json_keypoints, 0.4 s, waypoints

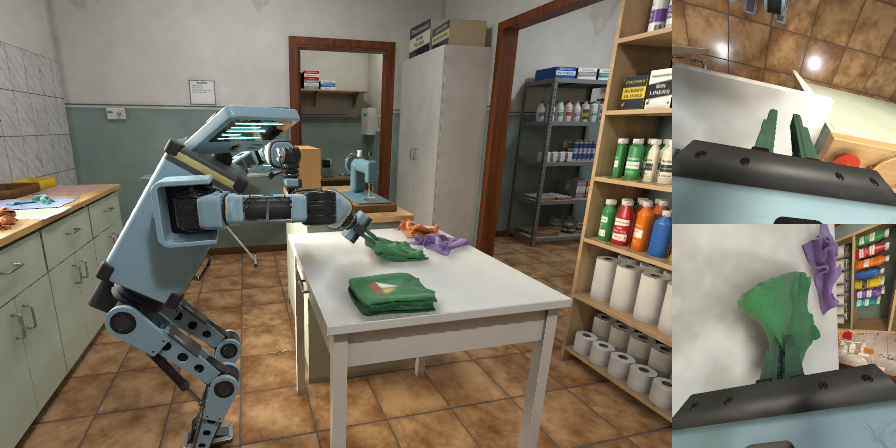R 671 -27 882, 78 1 -62, 62 0 78, 5. L 386 219 975, 1 0 -100, 0 100 0, 20. Base. Camera 221 -1315 1291, 22 94 -25, 97 -22 1
{"right": {"points": [576.7, -28.6, 956.0, 663.1, -27.0, 871.8, 678.5, -27.0, 891.3]}, "left": {"points": [385.2, 218.5, 1094.7, 386.1, 238.5, 974.8, 386.2, 198.7, 974.7]}, "base": [0.0, 0.0, 0.000]}

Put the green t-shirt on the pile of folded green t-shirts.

{"right": {"points": [651.9, -26.2, 1143.1, 696.8, -26.3, 1031.4, 714.7, -26.1, 1040.4]}, "left": {"points": [385.4, 218.3, 1095.2, 386.4, 238.2, 975.2, 386.4, 198.4, 975.2]}}
